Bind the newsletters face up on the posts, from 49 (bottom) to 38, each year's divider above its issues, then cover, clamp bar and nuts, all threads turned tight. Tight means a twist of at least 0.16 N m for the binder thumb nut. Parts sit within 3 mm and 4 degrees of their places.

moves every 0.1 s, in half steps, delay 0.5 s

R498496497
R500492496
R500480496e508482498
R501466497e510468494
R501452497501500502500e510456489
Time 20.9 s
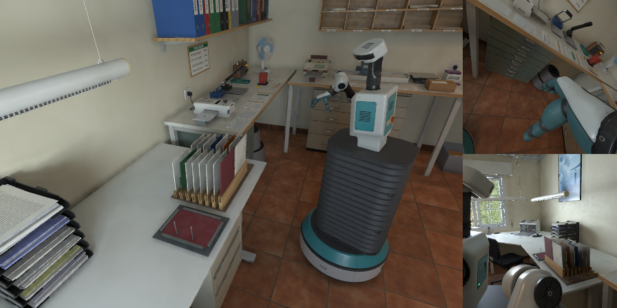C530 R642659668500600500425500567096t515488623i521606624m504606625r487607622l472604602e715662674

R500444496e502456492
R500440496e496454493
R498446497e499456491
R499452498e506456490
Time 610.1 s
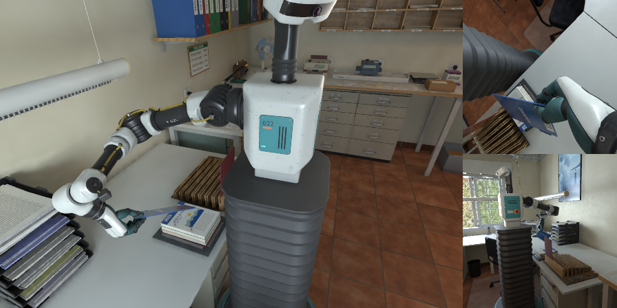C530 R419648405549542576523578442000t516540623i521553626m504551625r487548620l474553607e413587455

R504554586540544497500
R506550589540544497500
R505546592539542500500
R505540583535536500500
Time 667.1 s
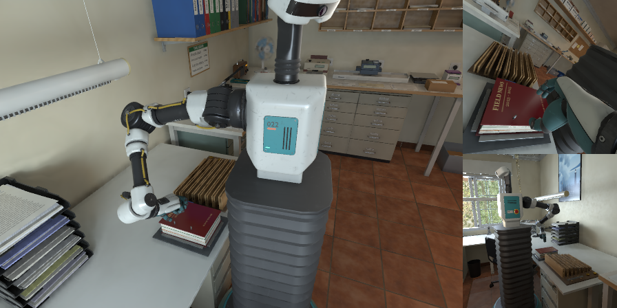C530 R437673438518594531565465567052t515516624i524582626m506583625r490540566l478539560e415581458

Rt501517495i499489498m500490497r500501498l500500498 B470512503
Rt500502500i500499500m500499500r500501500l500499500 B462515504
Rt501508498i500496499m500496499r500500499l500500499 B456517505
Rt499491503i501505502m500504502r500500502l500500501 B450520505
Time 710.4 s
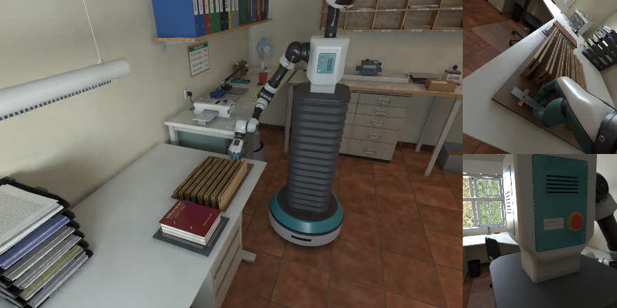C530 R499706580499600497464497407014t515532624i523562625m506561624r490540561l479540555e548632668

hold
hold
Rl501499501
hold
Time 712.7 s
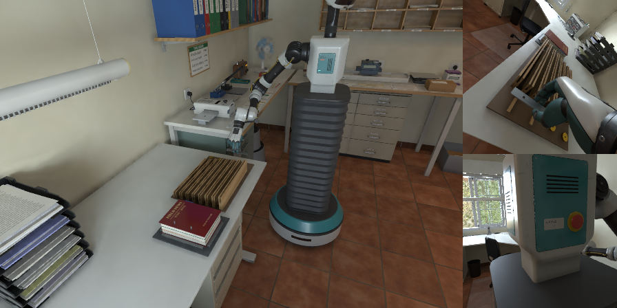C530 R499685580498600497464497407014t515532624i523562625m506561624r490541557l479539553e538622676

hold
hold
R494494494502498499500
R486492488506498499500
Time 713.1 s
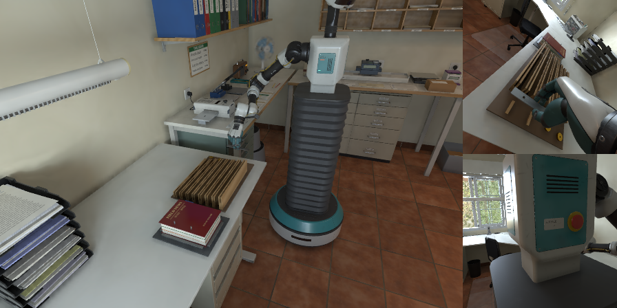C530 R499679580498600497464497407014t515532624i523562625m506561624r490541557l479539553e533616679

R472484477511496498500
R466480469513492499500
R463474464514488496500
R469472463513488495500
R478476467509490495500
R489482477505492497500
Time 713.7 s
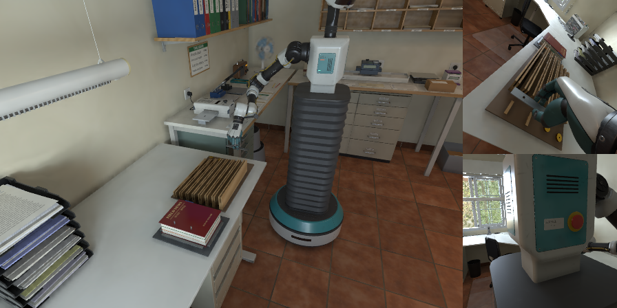C530 R498679579499600499464499407014t515532624i523562625m506561624r490541557l479539553e532616677

R496490489
hold
hold
hold
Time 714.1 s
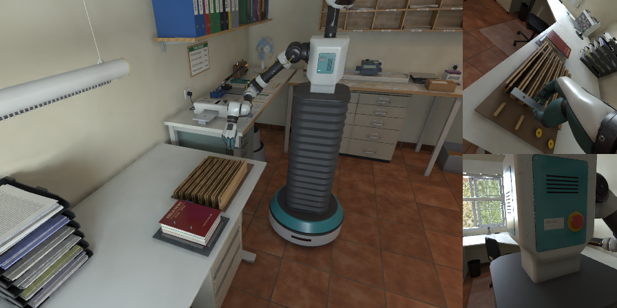C530 R491675573502600508471508405014t515532624i523562625m506561625r490541557l479539553e529618666

B501500500
B504501500
B509502499
B515503498
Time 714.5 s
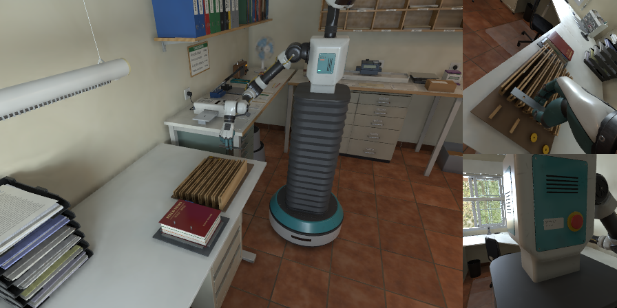C530 R489673570503599510474510404014t515532624i523562625m506561625r490541557l479539553e528619661

B520504498
B524505498
B528506498
B533506497
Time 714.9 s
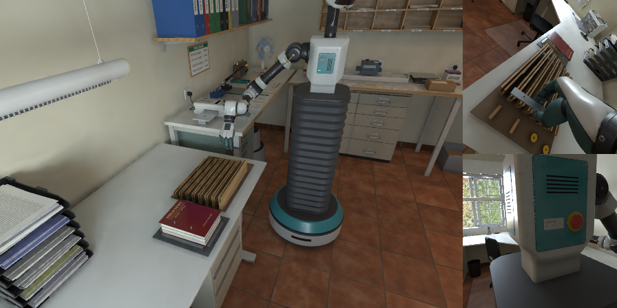C530 R489673570503599510474510404014t515532624i523562625m506561625r490541557l479539553e528619660

B537507497
B540508496
B543509496
B546509496
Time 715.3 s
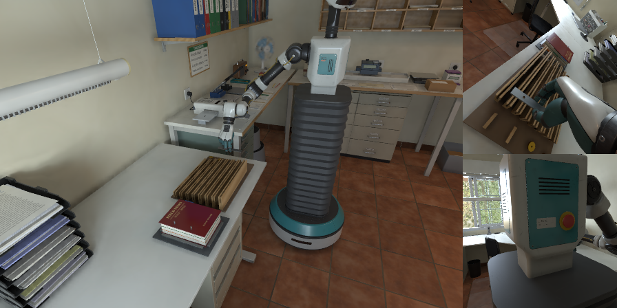C530 R488673563503599510474510404014t515532624i523562625m506561625r490541557l479539553e528619653

B549510496
B551510495
B553511495
B555511495
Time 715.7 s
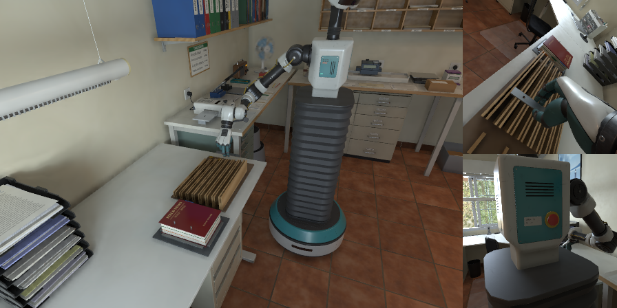C530 R485673549503599510473510404014t515532624i523562625m506561625r490541557l479539553e526619639

B555511495
B556511495
B555511495
B555511495
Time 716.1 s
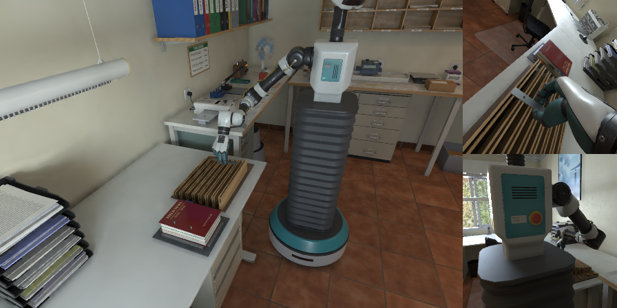C530 R482673530503599510471510405014t515532624i523562625m506561625r490541557l479539553e523619620

B554511495
B552511495
B551510495
B549509496
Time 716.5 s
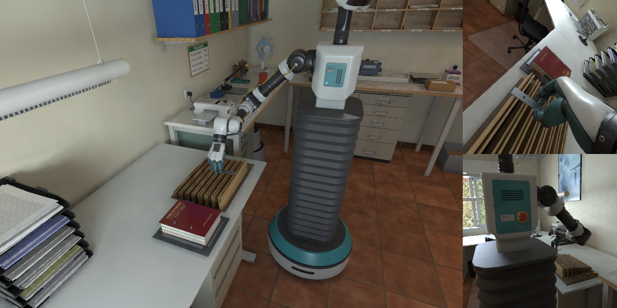C530 R477673509503599510470510405014t515532624i523562625m506561625r490541557l479539553e520619598

B546509496
B543509496
B539508496
B535507497
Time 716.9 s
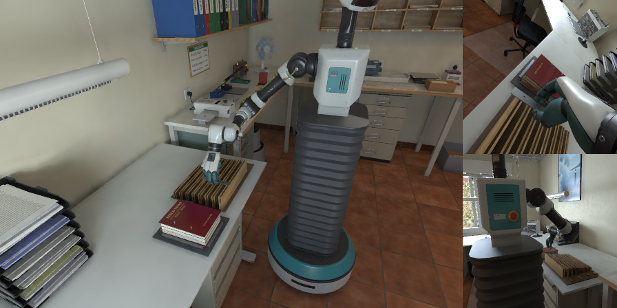C530 R473673488503599510469510406014t515532624i523562625m506561625r490541557l479539553e517619577

B531506497
B527505498
B523505498
B518504498
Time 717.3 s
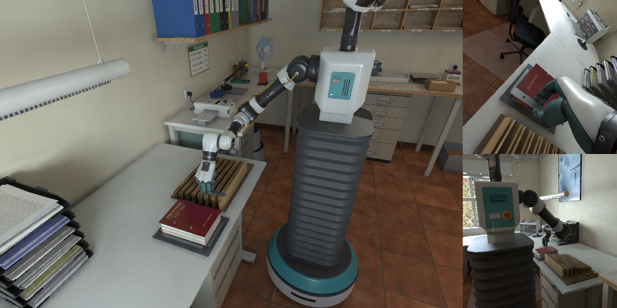C530 R468674470503599510467510406014t515532624i523562625m506561625r490541557l479539553e514619558

B513503499
B508501499
hold
hold
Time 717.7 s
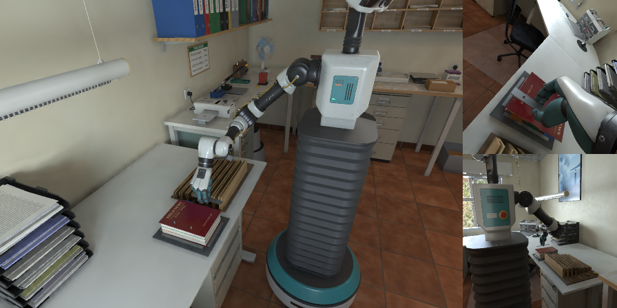C530 R465673458503599510467510406014t515532624i523562625m506561625r490541557l479539553e511619546

hold
hold
hold
hold
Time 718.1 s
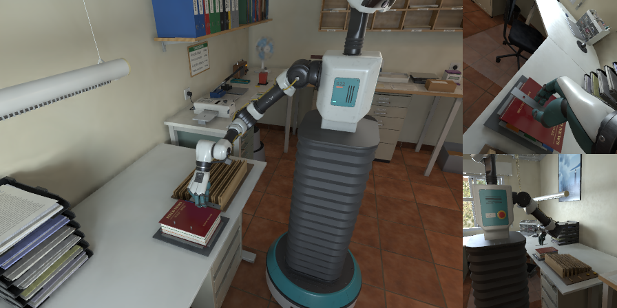C530 R464673452503599510466510406014t515532624i523562625m506561625r490541557l479539553e510619540

hold
hold
R500496500
R491500496498500501500
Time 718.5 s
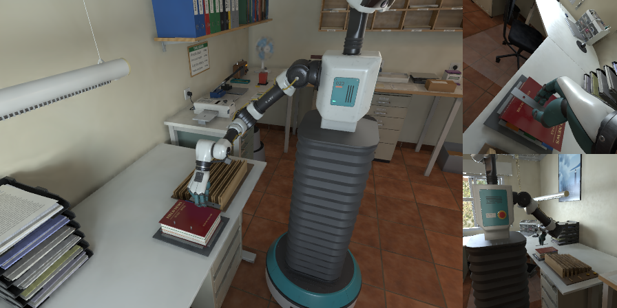C530 R464673453503599510466510406014t515532624i523562625m506561625r490541557l479539553e510619540

R478504490
R457512481495502503500
R438518474493502504500
R425526463490502506500
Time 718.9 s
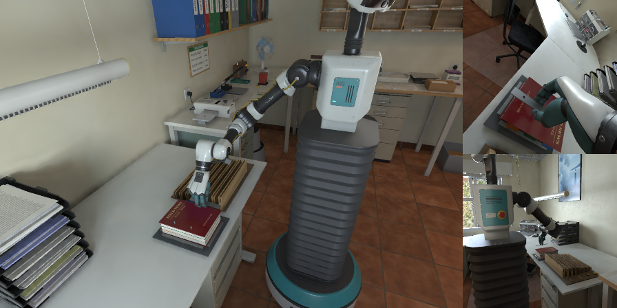C530 R464673453503599510466510406014t515532624i523562625m506561625r490541557l479539553e510619540

R423530457490502506500
R438530453489500504500
R456526456490498503500
R475518466
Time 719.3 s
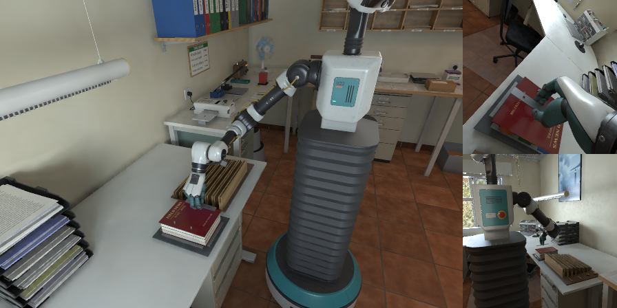C530 R458675451502600507465508406014t515532624i523562625m506561624r490541557l479539553e510620536

R488510479
R497502490498500504500
R501498497
hold
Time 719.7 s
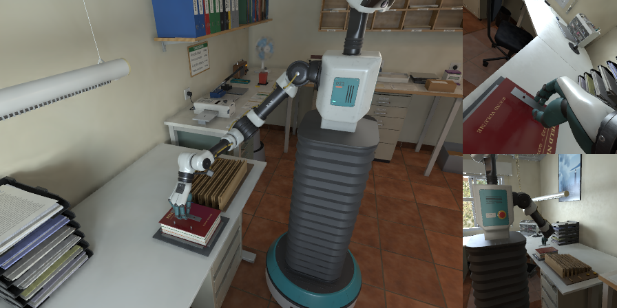C530 R444682442501600500465501406014t515532624i523562625m506561625r490541557l479539553e510622520

hold
R503494501500500500500
hold
hold
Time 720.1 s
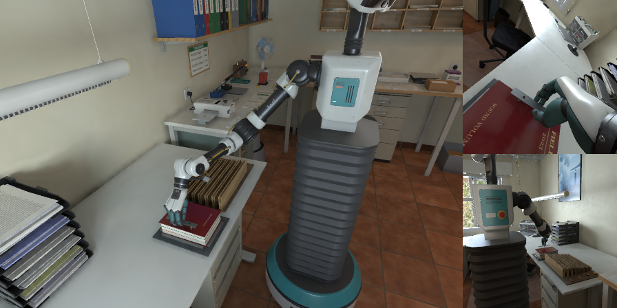C530 R441685438499600498466498406014t515532624i523562625m506561624r490541557l479539553e510621510

hold
hold
hold
R504494502
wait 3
R503496501
R503498501
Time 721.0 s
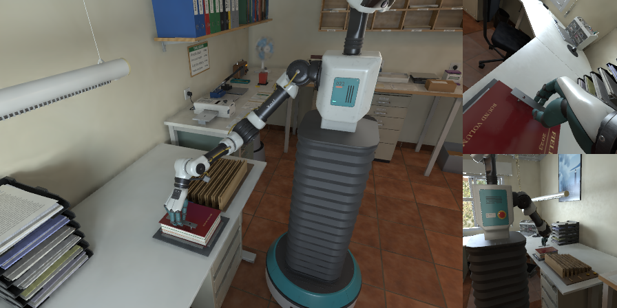C530 R441684438499600498466498406014t515532624i523562625m506561624r490541557l479539553e510621510

R504502502
R504504502
R504504502499500498500
R503502501
R503500501
hold
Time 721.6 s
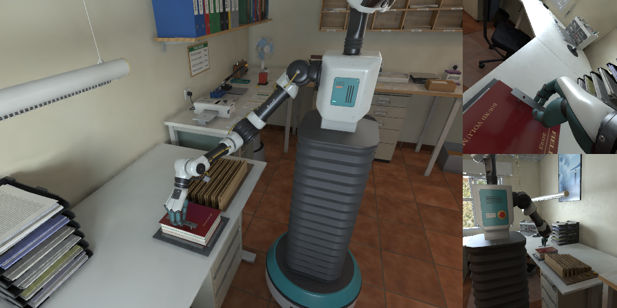C530 R441685438499600498466498406014t515532624i523562625m506561624r490541557l479539553e510621511

hold
R503496501
hold
hold
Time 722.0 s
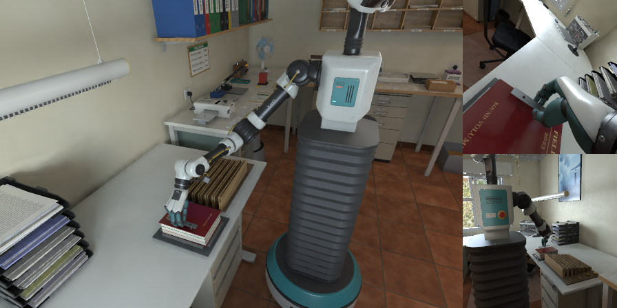C530 R441686439500600498466498406014t515532624i523562625m506561624r490541557l479539553e510621510

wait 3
R504498500499500503500
R504500500
R504502500
R503500501
R503500501
R501500502
R503500501
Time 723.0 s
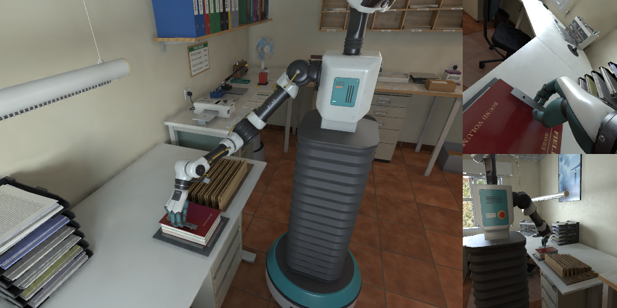C530 R441687438499600498466497406014t515532624i523562625m506561624r490541557l479539553e510621510

R503498501
hold
hold
hold
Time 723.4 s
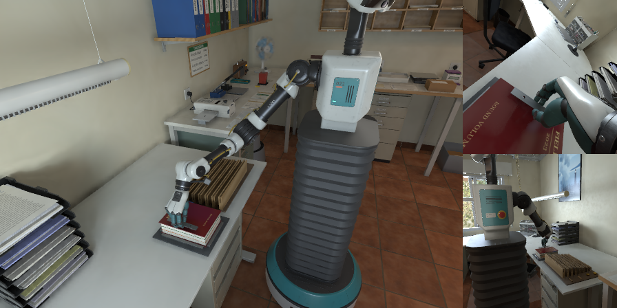C530 R441688438499600498466497406014t515532624i523562625m506561624r490541557l479539553e511622510

hold
hold
R503496501
R503498501
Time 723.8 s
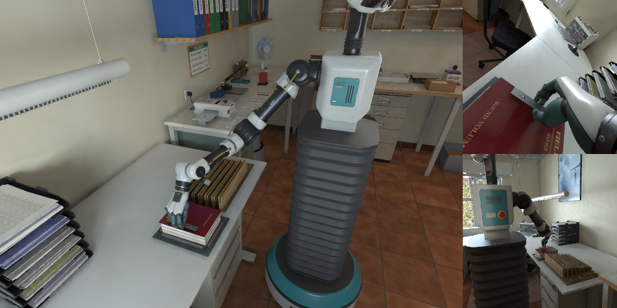C530 R441688438499600497466497406014t515532624i523562625m506561624r490541557l479539553e511622509

R503500501
R503502501
R503504501
R504504502
R504502502
Rl500499501
R503500501
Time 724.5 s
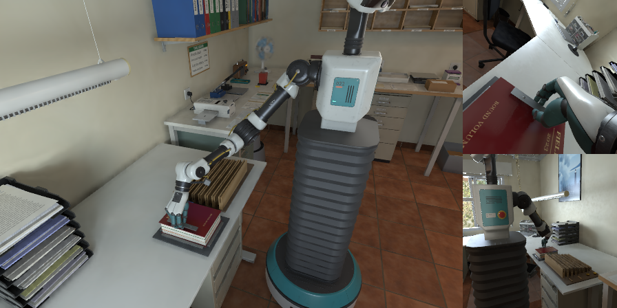C530 R441689438499600497466497406014t515532624i523562625m506561625r490541557l479539553e511622509

Rt500506498
hold
Rt500507498
hold
